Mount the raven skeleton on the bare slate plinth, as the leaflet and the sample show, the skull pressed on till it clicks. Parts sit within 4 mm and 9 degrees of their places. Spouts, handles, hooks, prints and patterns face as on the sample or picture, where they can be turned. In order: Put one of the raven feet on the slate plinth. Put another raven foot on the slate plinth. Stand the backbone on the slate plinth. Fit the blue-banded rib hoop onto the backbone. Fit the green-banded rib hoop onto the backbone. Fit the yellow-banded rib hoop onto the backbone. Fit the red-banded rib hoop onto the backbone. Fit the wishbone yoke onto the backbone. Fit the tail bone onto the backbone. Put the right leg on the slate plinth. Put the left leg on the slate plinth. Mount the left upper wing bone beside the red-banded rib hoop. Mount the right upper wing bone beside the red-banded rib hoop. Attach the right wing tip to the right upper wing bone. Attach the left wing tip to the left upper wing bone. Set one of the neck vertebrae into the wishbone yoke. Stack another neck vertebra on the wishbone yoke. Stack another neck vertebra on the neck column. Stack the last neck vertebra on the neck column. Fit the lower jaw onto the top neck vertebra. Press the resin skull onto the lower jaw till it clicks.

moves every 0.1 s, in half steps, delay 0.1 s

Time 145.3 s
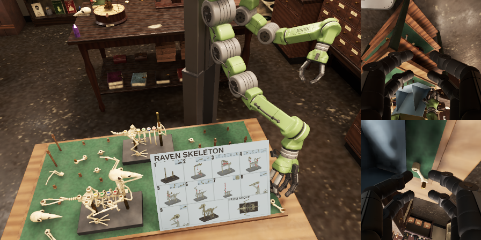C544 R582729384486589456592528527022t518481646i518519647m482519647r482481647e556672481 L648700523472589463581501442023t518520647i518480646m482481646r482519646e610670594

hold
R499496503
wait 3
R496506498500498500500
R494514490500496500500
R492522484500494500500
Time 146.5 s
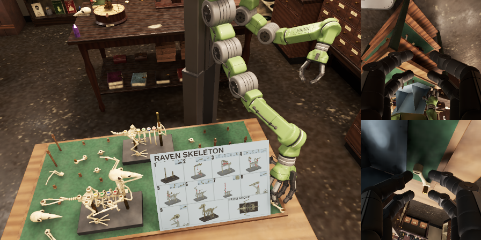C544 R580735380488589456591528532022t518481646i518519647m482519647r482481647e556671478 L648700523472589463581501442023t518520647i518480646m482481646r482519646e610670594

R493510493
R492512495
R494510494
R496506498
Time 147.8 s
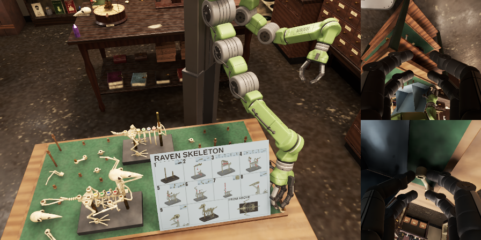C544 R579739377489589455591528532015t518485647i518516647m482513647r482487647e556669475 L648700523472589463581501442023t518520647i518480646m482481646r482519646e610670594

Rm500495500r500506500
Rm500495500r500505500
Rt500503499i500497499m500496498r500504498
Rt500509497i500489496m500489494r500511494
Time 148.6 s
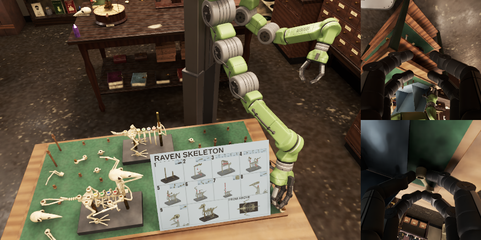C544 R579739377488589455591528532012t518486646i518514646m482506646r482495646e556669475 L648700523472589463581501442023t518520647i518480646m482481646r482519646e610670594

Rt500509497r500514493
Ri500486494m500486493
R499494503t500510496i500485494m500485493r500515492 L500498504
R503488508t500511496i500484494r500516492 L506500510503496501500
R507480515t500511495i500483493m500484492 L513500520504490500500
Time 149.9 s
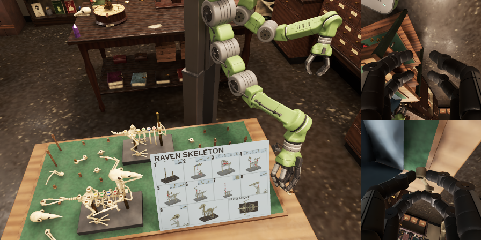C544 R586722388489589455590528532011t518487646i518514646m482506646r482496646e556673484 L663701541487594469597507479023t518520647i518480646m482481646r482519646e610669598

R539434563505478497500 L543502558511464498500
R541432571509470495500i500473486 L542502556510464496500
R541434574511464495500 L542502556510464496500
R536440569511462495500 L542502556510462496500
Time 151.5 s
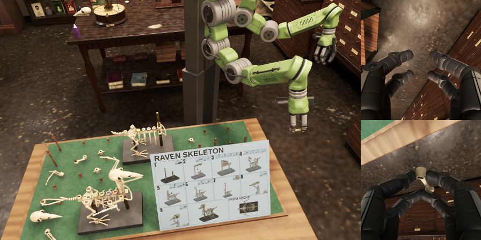C544 R604690432520597485522510597011t518487646i518514646m482505645r482496646e553666498 L687702571510598482589500546023t518520647i518480646m482481646r482519646e613672604

R511474548508462502500
R510474546508462502500
R510474543510464501500
R509476541508466502500
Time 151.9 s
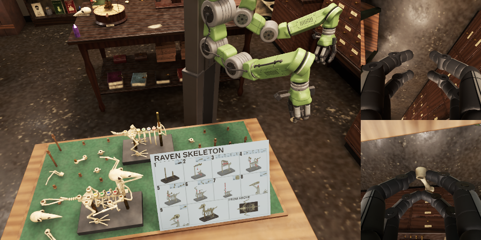C544 R607685442522598496495505600011t518487646i518514646m482505645r482496646e553660500 L687702571510598482589500546023t518520647i518480646m482481646r482519646e613672604

R506482532507474503500
R504488521506484501500e501470506 Le502502499
R500494512503492501500
hold
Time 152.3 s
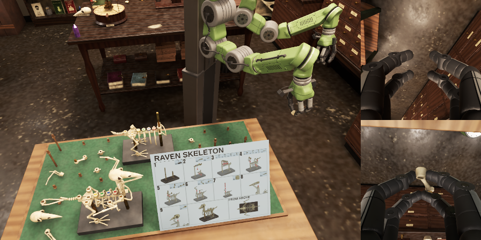C544 R608682448520598504479500598011t518487646i518514646m482505645r482496646e553654501 L687702571510598482589500546023t518520647i518480646m482481646r482519646e613672604

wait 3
R498498501
hold
R497498499 L497498499
hold
hold
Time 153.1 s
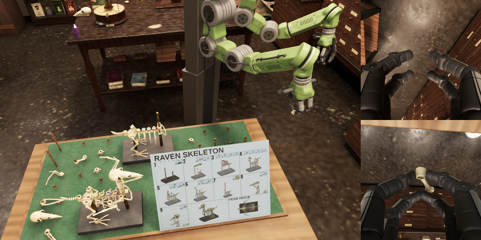C544 R608682448520598504478500598011t518487646i518514646m482505645r482496646e553653501 L687702571510598482589500546023t518520647i518480646m482481646r482519646e613672604

R498500501
hold
B498498500
B494493498
L497498502 B487486496
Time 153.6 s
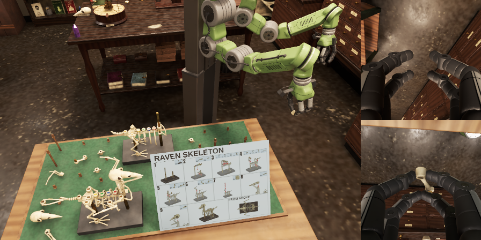C544 R608682447520598504478500598011t518487646i518514646m482505645r482496646e553653501 L687703571510598482589500546023t518520647i518480646m482481646r482519646e613672604

Ri500472485 B479478493
B471470491
B465463489
B460457488
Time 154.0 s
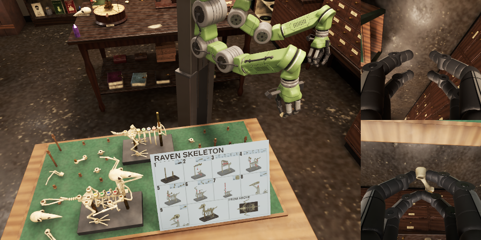C544 R592682444520598504480500598011t518487646i518514646m482505645r482496646e540653499 L674703566509598482590500544023t518520647i518480646m482481646r482519646e602672601

B456453487
B453450486
B451449485
B450448484
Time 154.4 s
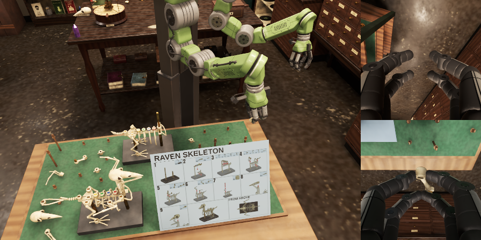C544 R560682437520598503484500599011t518487646i518514646m482505645r482496646e512653495 L646702556509598481591500541023t518520647i518480646m482481646r482519646e578672594

B450448484
B453450485
B455452486
B459456487
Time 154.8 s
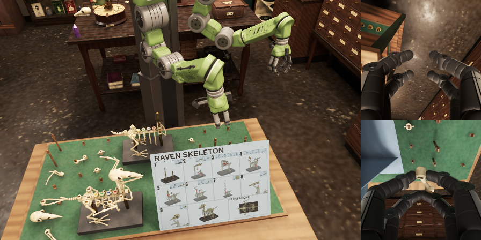C544 R525682432521598502488500599011t518487646i518514646m482505645r482496646e480653491 L616702547508598481593499537023t518520647i518480646m482481646r482519646e550672587

B463461489
B470468491
B476475493
B484483495
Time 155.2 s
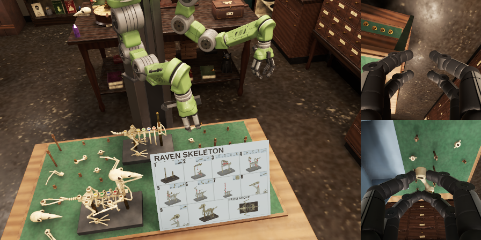C544 R499682428521598502491500600011t518487646i518514646m482505645r482496646e455653489 L594702541508598481594499534023t518520647i518480646m482481646r482519646e528672583

B491490497
B496495498
B495492498
B490484496
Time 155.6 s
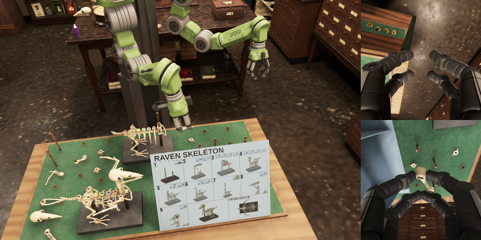C544 R493682428521598501492500600011t518487646i518514646m482505645r482496646e447653489 L589702539507598481594500533023t518520647i518480646m482481646r482519646e521672582

B484474494
B478465491
B473457489
B469450488
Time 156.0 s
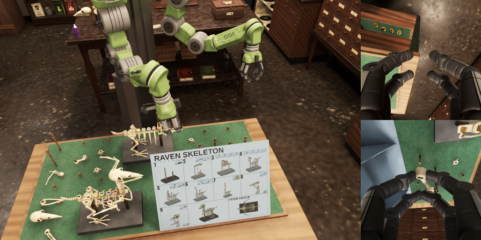C544 R479682424520598501494500600011t518487646i518514646m482505645r482496646e435653487 L577703534506598480595500531023t518520647i518480646m482481646r482519646e510672578

B466445487
L503502501 B464442486
B463440485
B462439484
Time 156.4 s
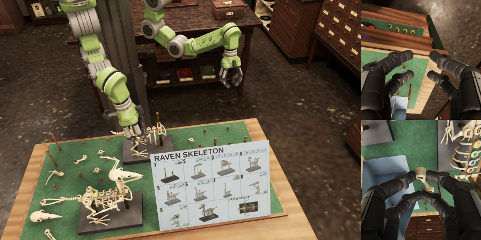C544 R446682417520598500498500600011t518487646i518514646m482505645r482496646e407653481 L548702522506598480596500528023t518520647i518480646m482481646r482519646e486672570

B462439484
B463441485
B466445486
B469449487
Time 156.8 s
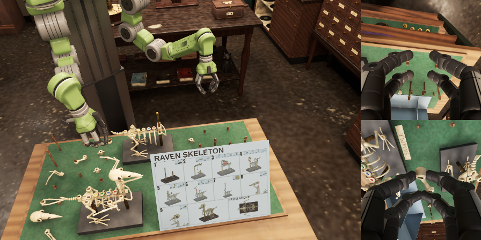C544 R411682410521598499502500600011t518487646i518514646m482505645r482496646e375653477 L517702511505598480597499523023t518520647i518480646m482481646r482519646e458672562

B472454489
B476462491
B481470493
B487479494
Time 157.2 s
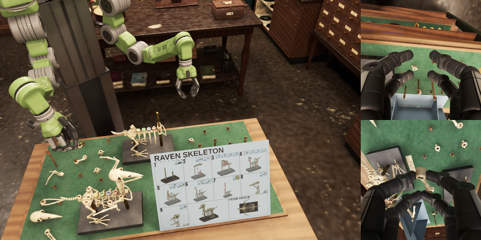C544 R386682406521598499505500600011t518487646i518514646m482505645r482496646e351653473 L495702504505598480598499520023t518520647i518480646m482481646r482519646e436672556

B493488497
hold
hold
hold
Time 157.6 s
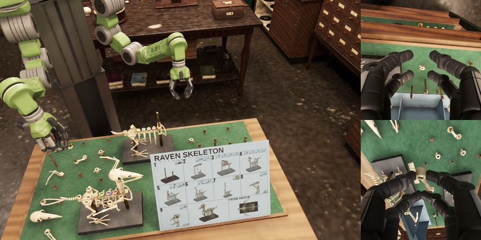C544 R379682406521598498506500600011t518487646i518514646m482505645r482496646e343653473 L490702503505598480598499520023t518520647i518480646m482481646r482519646e429672554

hold
hold
hold
hold
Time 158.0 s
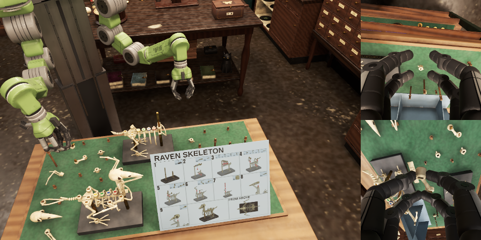C544 R381682406520598498506500600011t518487646i518514646m482505645r482496646e343653473 L491703503504598480598500520023t518520647i518480646m482481646r482519646e429672555

hold
hold
hold
R501504502500494500500
